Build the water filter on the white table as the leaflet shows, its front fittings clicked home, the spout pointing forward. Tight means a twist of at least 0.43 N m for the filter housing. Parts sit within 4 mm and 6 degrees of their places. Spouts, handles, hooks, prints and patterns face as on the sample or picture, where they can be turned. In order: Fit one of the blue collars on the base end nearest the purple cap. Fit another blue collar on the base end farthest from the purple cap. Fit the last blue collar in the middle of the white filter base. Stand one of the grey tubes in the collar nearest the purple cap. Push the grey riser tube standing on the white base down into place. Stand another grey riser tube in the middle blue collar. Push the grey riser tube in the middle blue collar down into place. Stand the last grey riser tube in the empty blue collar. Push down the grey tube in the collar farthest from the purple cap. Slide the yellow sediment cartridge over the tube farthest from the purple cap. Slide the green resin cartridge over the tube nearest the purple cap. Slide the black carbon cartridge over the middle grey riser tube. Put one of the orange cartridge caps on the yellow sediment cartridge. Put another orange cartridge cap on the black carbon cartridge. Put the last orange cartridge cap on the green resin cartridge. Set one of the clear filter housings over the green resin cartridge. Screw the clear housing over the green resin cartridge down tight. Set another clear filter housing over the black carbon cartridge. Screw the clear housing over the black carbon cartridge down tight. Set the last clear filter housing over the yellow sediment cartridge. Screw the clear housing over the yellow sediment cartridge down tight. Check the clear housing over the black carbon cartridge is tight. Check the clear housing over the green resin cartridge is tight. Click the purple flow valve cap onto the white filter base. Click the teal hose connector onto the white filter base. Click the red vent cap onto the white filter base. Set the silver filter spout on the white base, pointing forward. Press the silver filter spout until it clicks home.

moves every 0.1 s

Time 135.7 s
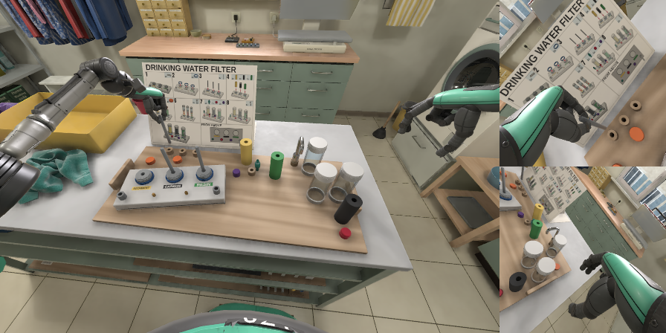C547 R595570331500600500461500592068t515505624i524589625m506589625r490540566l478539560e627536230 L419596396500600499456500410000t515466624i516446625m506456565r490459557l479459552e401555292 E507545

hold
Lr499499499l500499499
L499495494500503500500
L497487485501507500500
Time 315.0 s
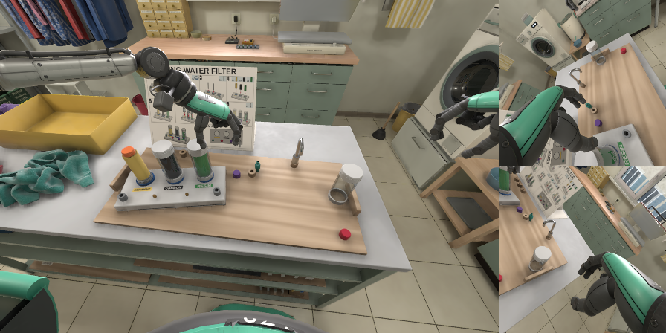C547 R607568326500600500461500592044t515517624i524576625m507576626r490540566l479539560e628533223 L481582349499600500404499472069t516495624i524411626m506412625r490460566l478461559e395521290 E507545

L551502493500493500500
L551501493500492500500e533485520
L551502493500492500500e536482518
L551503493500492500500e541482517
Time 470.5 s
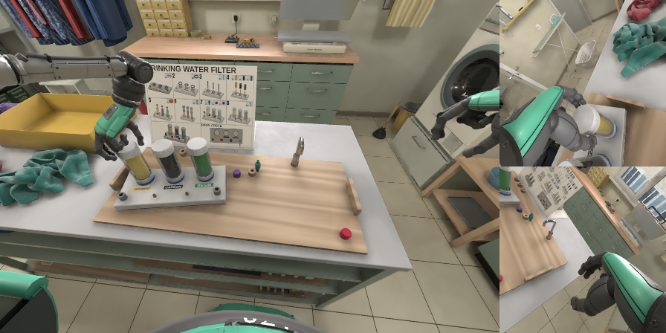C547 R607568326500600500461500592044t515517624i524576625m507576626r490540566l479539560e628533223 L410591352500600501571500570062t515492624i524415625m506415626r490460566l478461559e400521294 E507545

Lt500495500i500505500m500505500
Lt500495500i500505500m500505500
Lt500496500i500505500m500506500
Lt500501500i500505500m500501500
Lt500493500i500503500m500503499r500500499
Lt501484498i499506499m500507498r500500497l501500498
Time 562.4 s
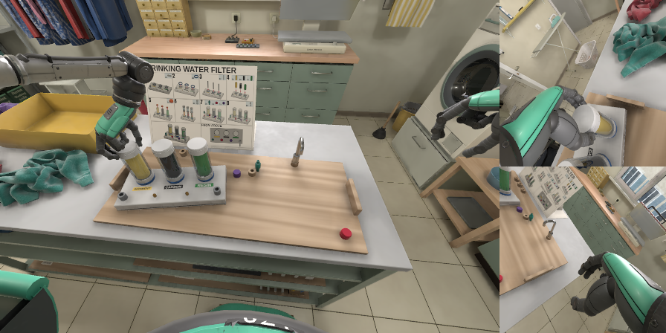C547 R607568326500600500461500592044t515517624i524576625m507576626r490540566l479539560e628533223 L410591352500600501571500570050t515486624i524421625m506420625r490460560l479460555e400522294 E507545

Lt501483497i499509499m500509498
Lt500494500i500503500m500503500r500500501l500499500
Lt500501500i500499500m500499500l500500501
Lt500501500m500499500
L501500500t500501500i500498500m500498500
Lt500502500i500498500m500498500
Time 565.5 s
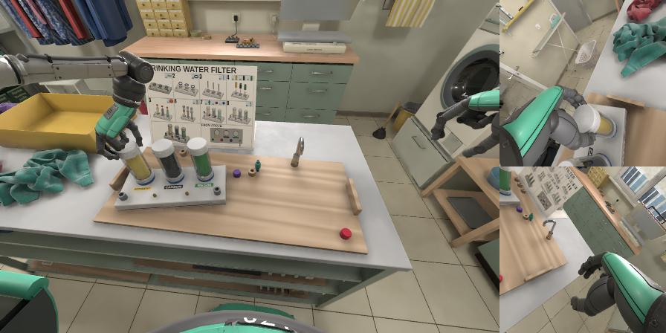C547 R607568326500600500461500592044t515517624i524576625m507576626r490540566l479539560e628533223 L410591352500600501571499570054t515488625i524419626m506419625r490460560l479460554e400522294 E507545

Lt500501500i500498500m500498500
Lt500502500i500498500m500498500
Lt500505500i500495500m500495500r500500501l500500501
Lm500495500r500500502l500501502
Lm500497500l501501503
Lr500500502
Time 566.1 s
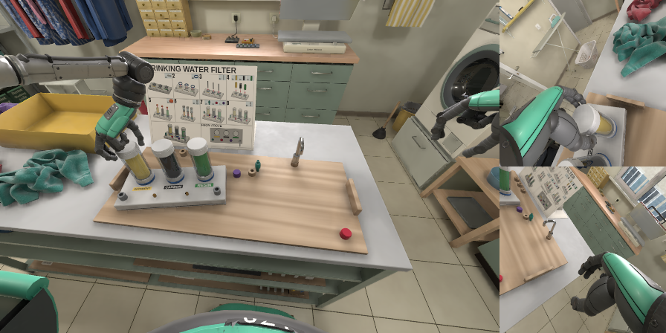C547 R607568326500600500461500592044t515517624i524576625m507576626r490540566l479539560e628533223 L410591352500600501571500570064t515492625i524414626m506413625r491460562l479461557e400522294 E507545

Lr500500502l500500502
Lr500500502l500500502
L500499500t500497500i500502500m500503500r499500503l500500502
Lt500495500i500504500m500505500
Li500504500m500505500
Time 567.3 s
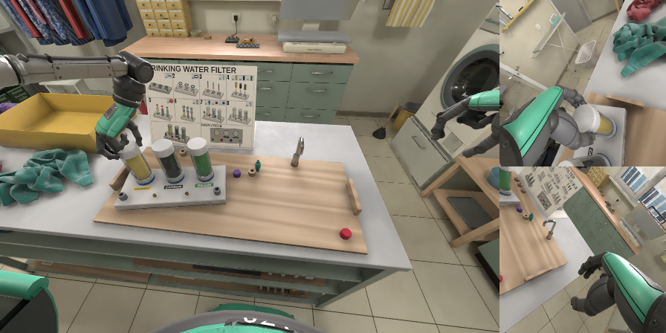C547 R607568326500600500461500592044t515517624i524576625m507576626r490540566l479539560e628533223 L410591352500600501571500570051t515486624i524420626m506420625r490460563l479461557e400522294 E507545

Lt501478496i499513498m500513497r500500497l501499497
Lt501478496r500500497
Ll500500498
Lr500500497l500500498
hold
Lt501483497i499509499m500509498
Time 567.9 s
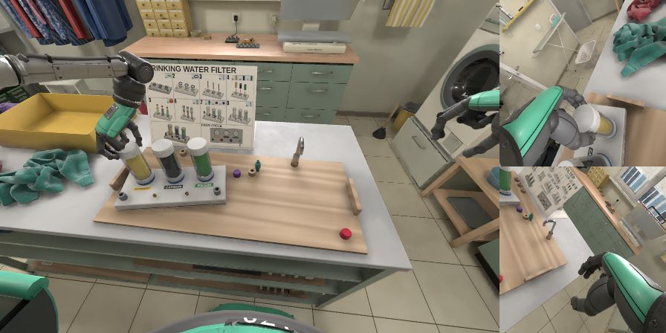C547 R607568326500600500461500592044t515517624i524576625m507576626r490540566l479539560e628533223 L410591352500600501571500570050t515486624i524420625m506420625r490460559l479460554e400522294 E507545

Lt500494500i500503500m500503500r500500501
L500500500t500501500i500499500m500499500l500500501
Lt500501500i500499500m500499500
Lt500502500i500498500m500498500
Lt500502500i500498500m500498500
Lt500506500i500494500m500495500r500500501l501500501
Lt500505500i499496500m500495500r500500502l501501502
Lt500503500m500497500l501501503
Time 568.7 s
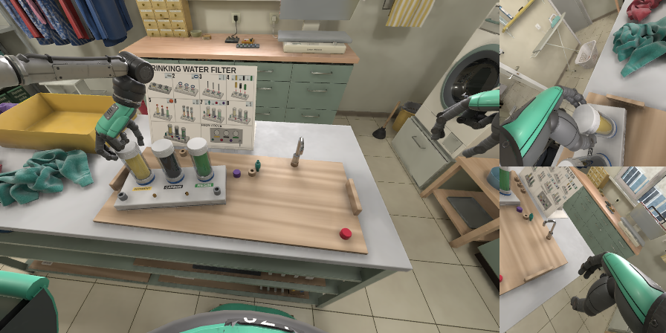C547 R607568326500600500461500592044t515517624i524576625m507576626r490540566l479539560e628533223 L410591352500600501571500570063t515492624i524414626m506414625r490460561l479460555e400522294 E507545

Lr500500502
Lr500500502l500500502
Lr500500502l500500502
Lt500497500i500502500m500503500r500499503l500500502
L500499500t500495500i500505500m500505500
Lm500505500
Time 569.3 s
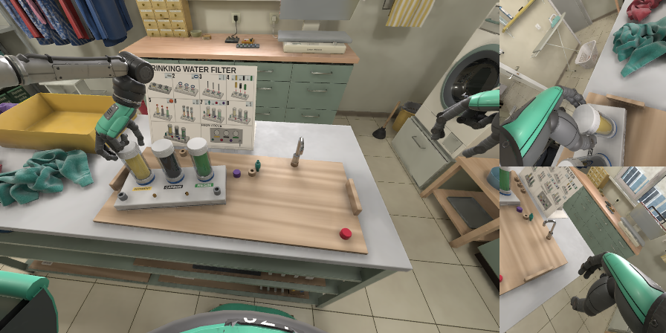C547 R607568326500600500461500592044t515517624i524576625m507576626r490540566l479539560e628533223 L410591352500600501571500570060t515491624i523416625m506416625r490460566l479461559e400522294 E507545

Lt500496500i500505500m500505500
Lt500496500i500505500m500505500
Lt500496500i501500500m500501500
Lt500497500i500501500m500502500
Lt501489499i499505500m500506499r500500498l500499498
Lt501481497i499510499m500510498r500500497l501500497
Lt501479496i499511498m500511497l501500497
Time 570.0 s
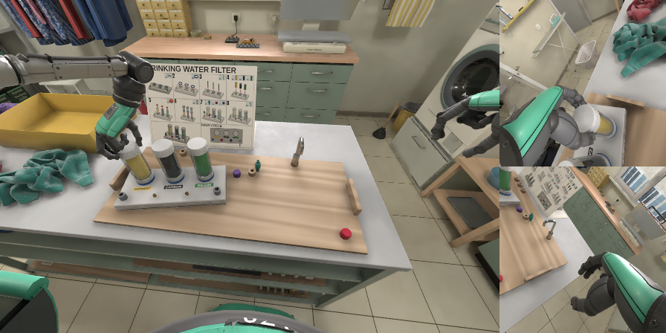C547 R607568326500600500461500592044t515517624i524576625m507576626r490540566l479539560e628533223 L410591352500600501571500570051t515486624i524420626m506420626r490459564l479461557e400522294 E507545

Lt501478496i499513498m500513497r500500497l501499497
Lr500500497l501499498
Ll500500498
Lr500500497l500500498
hold
Lt501483498i499509499m500509498
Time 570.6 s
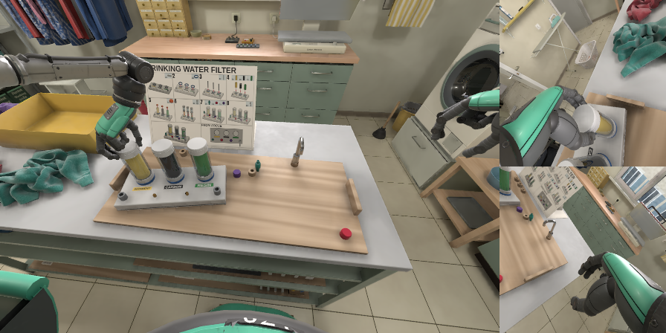C547 R607568326500600500461500592044t515517624i524576625m507576626r490540566l479539560e628533223 L410591352500600501571500570050t515486624i524420625m506420625r490460559l479460554e400522294 E507545

Lt500494500i500503500m500503500r500500501
L500500500t500501500i500499500m500499500l500500501
Lt500501500i500499500m500499500
Lt500502500i500498500m500498500
Lt500502500i500498500m500498500
Lt500506500i500495500m500495500r500500501l501500501
Lt500505500r500500502l500500502
Lt500503500l500500503
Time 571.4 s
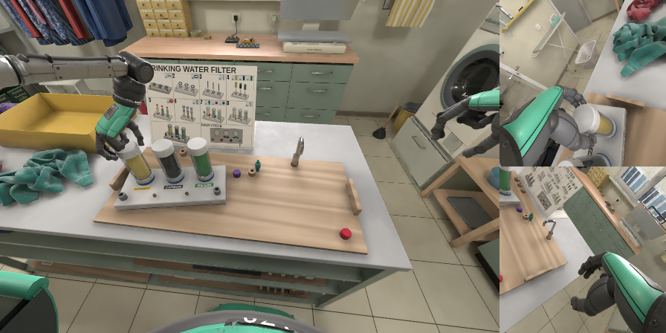C547 R607568326500600500461500592044t515517624i524576625m507576626r490540566l479539560e628533223 L410591352500600501571500570063t515492625i524414625m506414626r490460561l479460555e400522294 E507545

Lm500499500r500500502
Lr500500502
Ll500500502
Lt500498500i499503500m500503500r500500503l501501502
Lt500496500i499505500m500505500
Lt500496500m500505500
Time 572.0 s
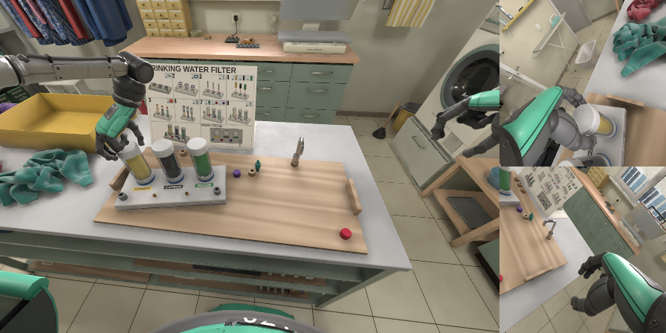C547 R607568326500600500461500592044t515517624i524576625m507576626r490540566l479539560e628533223 L410591352500600501571500570060t515491625i524416625m506416626r491460566l479461559e400522294 E507545

Lt500496500i500505500m500505500
Lt500496500i500505500m500505500
L500499500t500496500i500501500m500501500
Lt500500499m500501500
Lt500492500i500504500m500504499r500500499l500500499
Lt501484498i499509499m500509498r500500497l500500497
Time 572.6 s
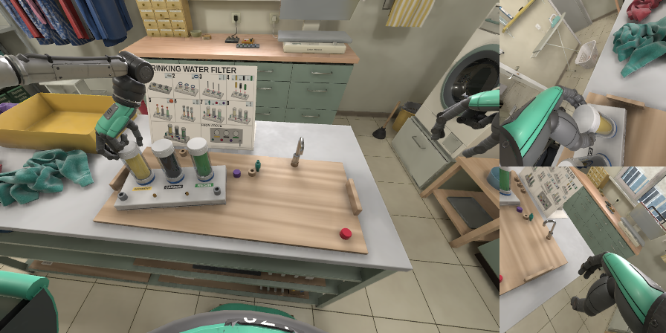C547 R607568326500600500461500592044t515517624i524576625m507576626r490540566l479539560e628533223 L410591352500600501571500570053t515487624i524419626m506419626r491460566l479461559e400522294 E507545

Lt501478497i499512499m500512497
Lr500500497
Lt501478496i499513498m500513497r499500497l501499498
Ll501499498
Lr500500497l501499498
Lr500499497l500500498
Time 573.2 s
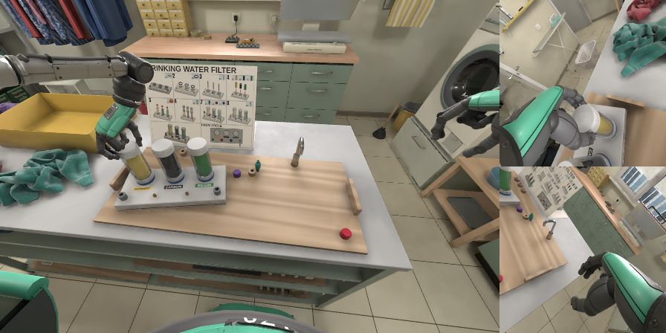C547 R607568326500600500461500592044t515517624i524576625m507576626r490540566l479539560e628533223 L410591352500600501571500570050t515486624i524421625m506421625r490460560l479460555e400522294 E507545

Lt501483498i499509499m500509498r500500498
Lt500494500i500503500m500503500r500500501l500500501
Lt500501500i500499500m500499500
L500500500t500501500i500499500m500499500
Lt500502500i500498500m500498500
Lt500502500i500498500m500498500
Lt500505500i500495500m500495500r500500501l500500501
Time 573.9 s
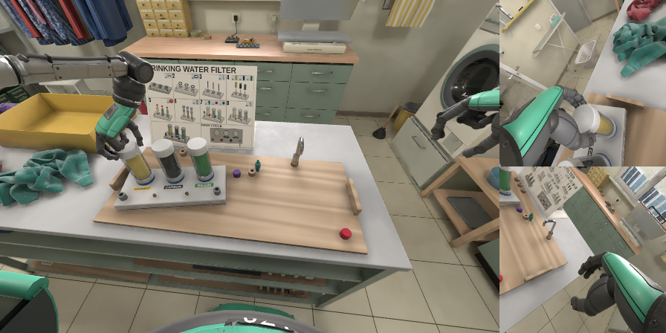C547 R607568326500600500461500592044t515517624i524576625m507576626r490540566l479539560e628533223 L410591352500600501571499570057t515489625i524418626m506417626r490460561l479460555e400522294 E507545

Lr500500502l500500502
Ll500501503
Lm501499500r500500502
Lr500500502l500501502
Lr500500502
Lt500498500i500502500m500503500r500500502l500500501
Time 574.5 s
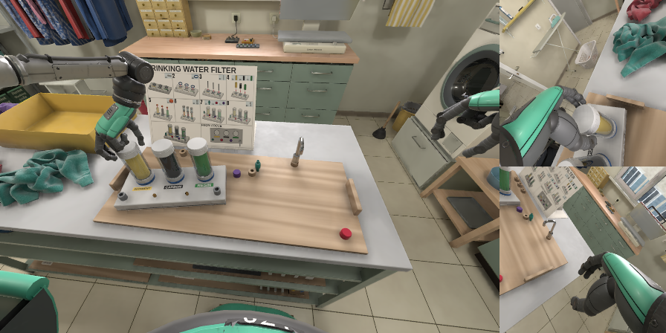C547 R607568326500600500461500592044t515517624i524576625m507576626r490540566l479539560e628533223 L410591352500600501571500570064t515493625i524414626m507414626r490460565l478461559e400522294 E507545

L500499500t500496500i500505500m500505500
Lm500505500
Lt500496500i500505500m500505500
Lt500496500i500505500m500506500
Lt500496500i500505500m500501500
Lt500501500i499500500m500501499
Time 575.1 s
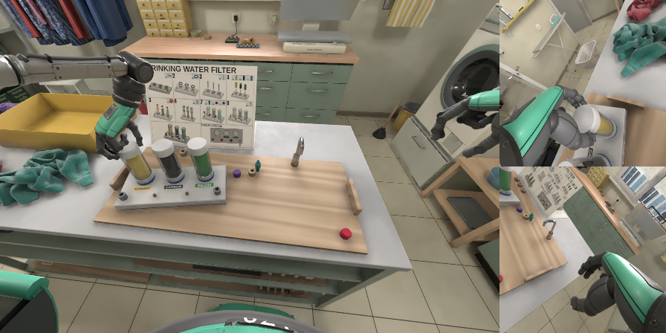C547 R607568326500600500461500592044t515517624i524576625m507576626r490540566l479539560e628533223 L410591352500600501571500570054t515488625i524420625m506419625r490460565l478461559e400522294 E507545

Lt500492499i499503499m500505498
Lt501484498i499507499m500509498r500500497l501500497
Lt501478496i499511498m500512497
Li499511499
Lt501479496i499513498m500513497r500500497l501499498
Ll501499498
Lr500500497l500499498
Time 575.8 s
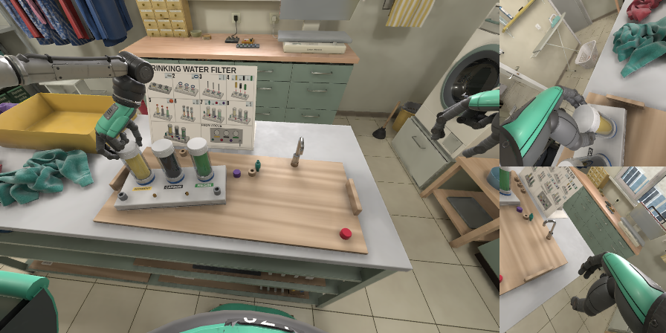C547 R607568326500600500461500592044t515517624i524576625m507576626r490540566l479539560e628533223 L410591352500600501571500570050t515486624i524421625m506420625r491460561l479460555e400522294 E507545

Lr500500497l500500498
Lt501484498i499509499m500510498r500500498
Lt500494500i500503500m500503500r500500501l501500500
Lt500501500i500499500m500499500l500500501
L501500500t500501500i500499500m500499500
Lt500502500i500498500m500498500l500500501
Lt500502500i500498500m500498500
Lt500505500i500495500m500495500r500500501l501500501
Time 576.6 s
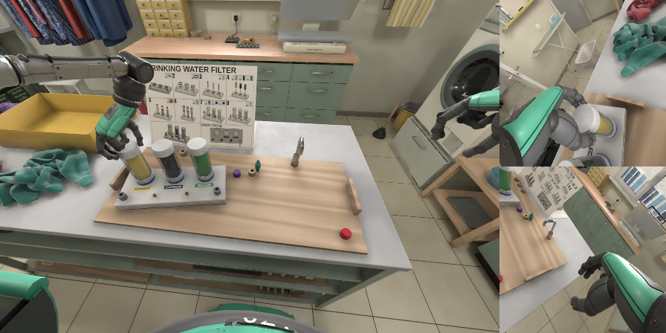C547 R607568326500600500461500592044t515517624i524576625m507576626r490540566l479539560e628533223 L410591352500600501571500570056t515489624i525418625m506417625r491460561l479460555e400522294 E507545

Li499495500r500500502l500500502
Li499497500m500497500l500500503
Lr499500502
Lr499500502
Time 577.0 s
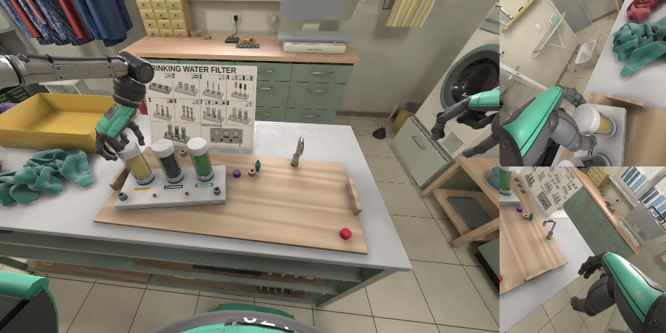C547 R607568326500600500461500592044t515517624i524576625m507576626r490540566l479539560e628533223 L410591352500600501571500570064t515493624i524414625m507413625r490460563l479460558e400522294 E507545

Ll500500502
L499499500t500497500i500503500m500503500r500500503l500501502
Lt500495500i500505500m500505500e501497500
Lt500495500i500505500m500505500
Lt500495500i500505500m500505500
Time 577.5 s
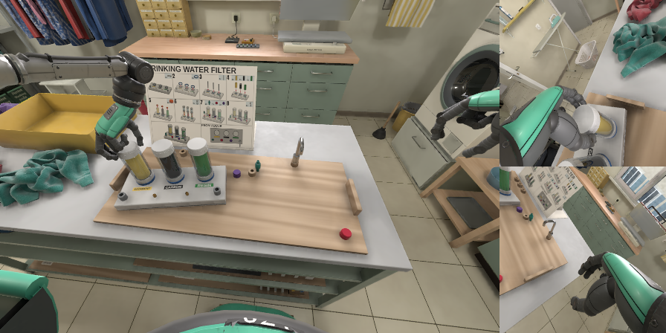C547 R607568326500600500461500592044t515517624i524576625m507576626r490540566l479539560e628533223 L410591352500600501571500570056t515489624i524418625m506418625r490460566l478461560e400521294 E507545

Lt500496500i500505500m500505500
Lt500501500i500501500m500501500
Lt500493500i500503500m500503499r500500499l500500499
L501500500t501484498i499507499m500507498r500500497l501500497
Lt501477497i499510499m500510498
Li499510499m500510498r500500497
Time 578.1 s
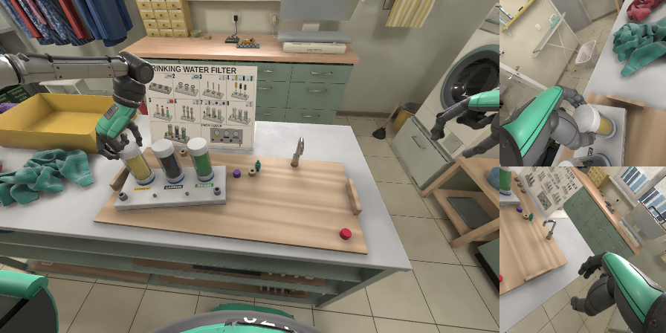C547 R607568326500600500461500592044t515517624i524576625m507576626r490540566l479539560e628533223 L410591352500600501571500570051t516486624i524420625m506420625r490460563l479461557e400521294 E507545

Lt501478496i499512498m500512497r500500497l501499497
hold
Lr500500497
Lt500484497i499509499m500509498l500500499
Lt500494500i500503500m500503500r500500501l500501500
Lt500501500i500499500m500499500l500500501
Lt500501500i500498500m500498500
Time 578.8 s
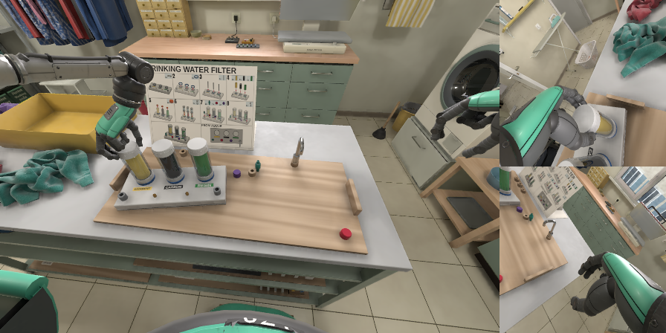C547 R607568326500600500461500592044t515517624i524576625m507576626r490540566l479539560e628533223 L410591352500600501571499570053t516487625i525419625m507419625r490460561l479460555e400521294 E507545

L500500500t500501500i500498500m500498500
Lt500502500i500498500m500498500
Lt500506500i500495500m500495500r500500501l500500501
Lt500505500i499496500r500500502l500500502
Lm500498500
Lt499501500r500500502l500500502
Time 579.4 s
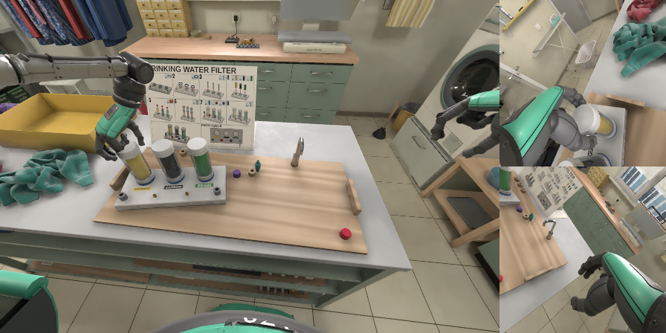C547 R607568326500600500461500592044t515517624i524576625m507576626r490540566l479539560e628533223 L410591352500600501571500570064t515493625i524414625m507414625r490460564l478460558e400521294 E507545

Lr500500502l500500502
hold
Lt500497500i500503500m500503500r500500502l500501502
Lt500495500i500506500m500505500
Lm500505500
Lt500496500i500505500m500505500
Lt500496500i500500501m500505500
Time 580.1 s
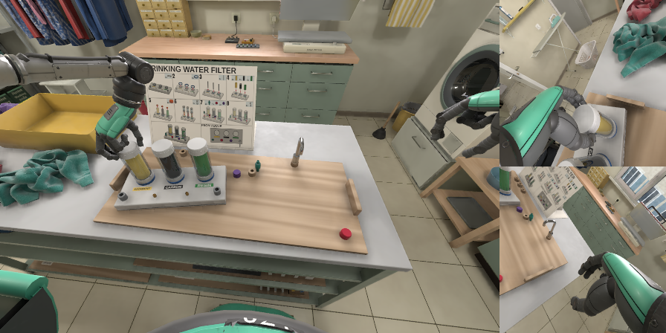C547 R607568326500600500461500592044t515517624i524576625m507576626r490540566l479539560e628533223 L410591352500600501571500570054t515488625i524419625m506419625r490460566l478461560e400521294 E507545

Lt500496500m499500500
Li500503500m500502500l501500499
Lt501488499i499507499m500506499r500500498l501499498
Lt501480497i499511498m500511497r500500497l501500497
Lt501479496i499511498m500511497l501500497
Lt501478496i499512498m500513497r500500497l501500497
Lr500500497
Lr500500497l500500498
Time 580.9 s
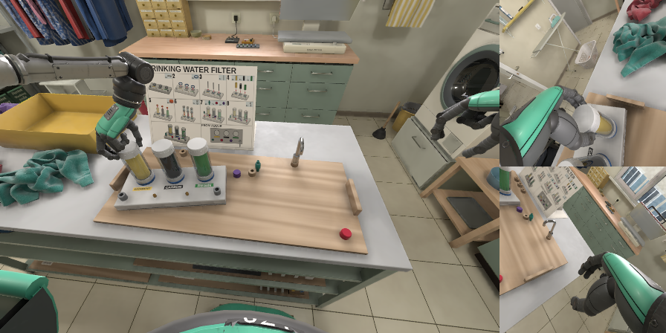C547 R607568326500600500461500592044t515517624i524576625m507576626r490540566l479539560e628533223 L410591352500600501571500570050t515486624i524421625m506420625r491460562l480461556e400521294 E507545

Lr500500497l500500498
hold
Lt501483497i499509499m500509498
Lt500494500i500503500m500503500r500500501
Lt500501500i500499500m500499500l500500501
Lt500501500i500499500m500499500
Lt500502500i500498500m500498500
Lt500502500i500498500m500498500
Lt500505500i500495500m500495500r500500501l500500501
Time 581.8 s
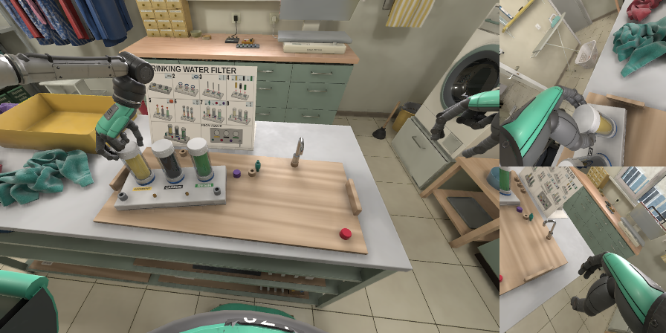C547 R607568326500600500461500592044t515517624i524576625m507576626r490540566l479539560e628533223 L410591352500600501571499570057t515489624i524418625m506417625r491461561l479461555e400521294 E507545

Lr500500503l500500502
Lt500503500m500497500r499499504l500501502
Ll501501502
Lr500500502l500500502
Lr500500502l500500502
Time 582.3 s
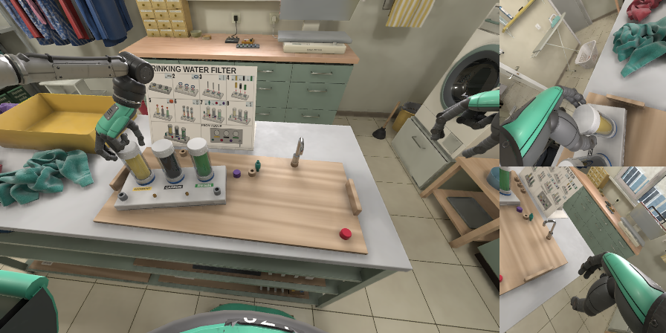C547 R607568326500600500461500592044t515517624i524576625m507576626r490540566l479539560e628533223 L410591352500600501571500570064t515493624i524414625m506414625r490460565l479461558e400521294 E507545

Lt500497500i500503500m500503500l500499502
Lt500495500i500505500m500505500
Lm500505500
Lt500496500i500505500m500505500
Lt500496500i500505500m500505500
L500499500t500496500i500505500m501500500
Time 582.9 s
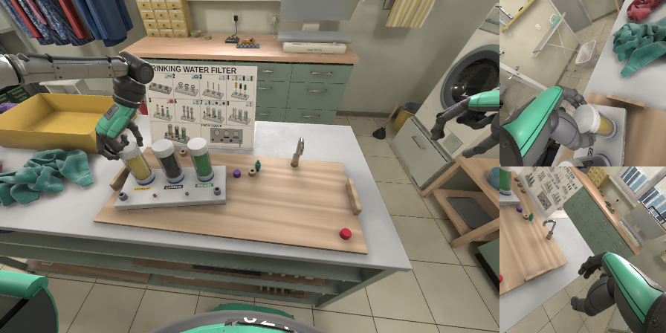C547 R607568326500600500461500592044t515517624i524576625m507576626r490540566l479539560e628533223 L410591352500600501571500570053t515488625i524420626m507419626r490460566l479461559e400521294 E507545

Li499502500m500502500
Lt501488499i499505500m500506499r500499498l500500498
Lt501480497i499509499m499510498r500500497
Lt501479496i499511498m500511497l501500497
Lt501478496i499513498m500513497r500500497
Lr500500497l501499498
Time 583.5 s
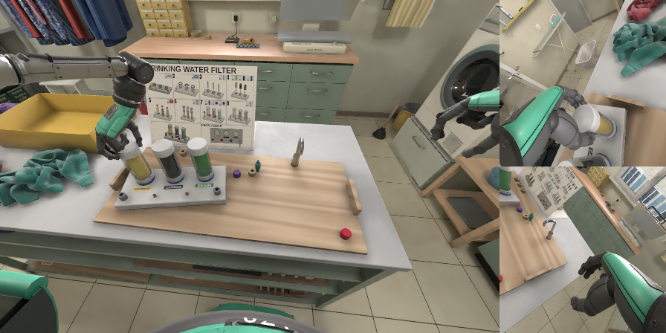C547 R607568326500600500461500592044t515517624i524576625m507576626r490540566l479539560e628533223 L410591352500600501571500570050t515486624i524421625m506420625r490460562l479461556e400521294 E507545

Lr500500497l500500498
Lr500500497l500500498
hold
Lt501483498i499509499m500509498l500500499
Lt500494500i500503500m500503500r500500501
L500500500t500501500i500499500m500499500l500500501
Lt500501500i500499500m500499500
Lt500502500i500498500m500498500
Lt500502500i500498500m500498500
Lt500505500i500494500m500494500r500500501l500500501
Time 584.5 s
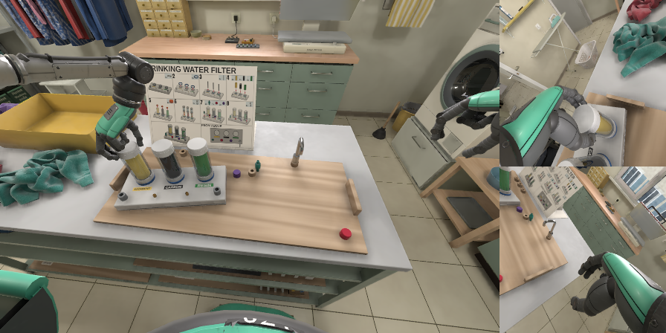C547 R607568326500600500461500592044t515517624i524576625m507576626r490540566l479539560e628533223 L410591352500600501571499570056t515489625i525418625m506418626r490460561l478460555e400521294 E507545

Li499495500m500495500r500500502l500500502
Li499497500m500497500l501501503
Lt500501500r500500502
Lr500500502l501501502
Lr500500502l500500502
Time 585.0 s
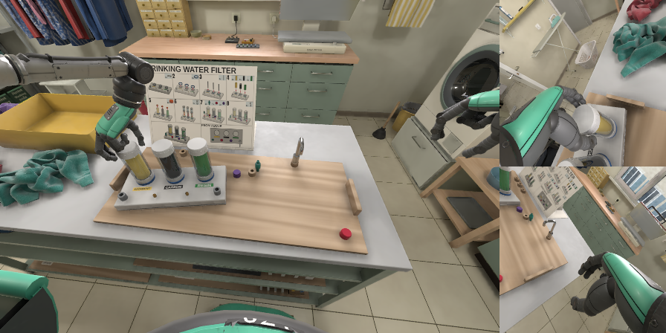C547 R607568326500600500461500592044t515517624i524576625m507576626r490540566l479539560e628533223 L410591352500600501571500570065t515493625i524414625m506413626r491460564l479461558e400521294 E507545

L500499500t500498500i500502500m500503500r500500503
Lt500496500i500505500m500505500
Lt500496500m500505500
Lt500496500i500505500m500505500
Lt500496500i500505500m500505500
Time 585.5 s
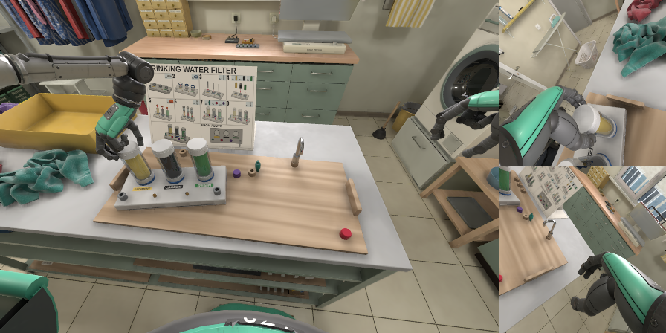C547 R607568326500600500461500592044t515517624i524576625m507576626r490540566l479539560e628533223 L410591352500600501571500570055t515489625i524419626m506419626r491460566l479461559e400521294 E507545

Lt500496500i500505500m500501500
Lt500501500i500501500
Lt500492500i500503500m500504499r500499499l500500499
Lt501484498i499507499m500509498r500500497l500500498
Lt501478496i499511498m500512497l501500497
Lr500500497
Lt501478496i499513498m500513497r500500497l501499497
